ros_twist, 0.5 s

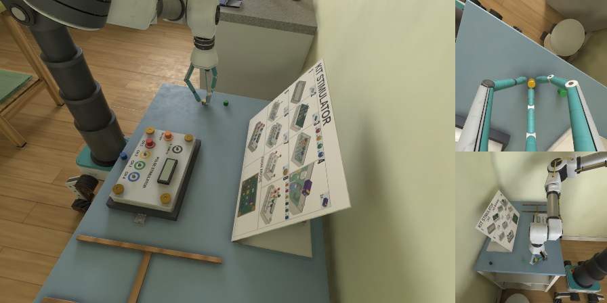R 479 14 18, -1 0 -100, 100 -1 -1, 23, tips 0 -18 200, 16 9 199, -15 8 200. Base. Camera 627 -631 557, -4 62 -78, 98 16 8

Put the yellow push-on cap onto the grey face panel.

twist: {linear: {x: 0.000, y: 0.000, z: 0.000}, angular: {x: 0.00, y: 0.00, z: 0.00}}
gripper: {position: 0.000}
thumb: {thumb_x: 0.000, thumb_y: 0.018, thumb_z: -0.006}
index: {index_x: -0.019, index_y: -0.011, index_z: -0.007}
middle: {middle_x: 0.021, middle_y: -0.011, middle_z: -0.007}
cmd_vel: {linear: {x: 0.000, y: 0.000}, angular: {z: 0.000}}
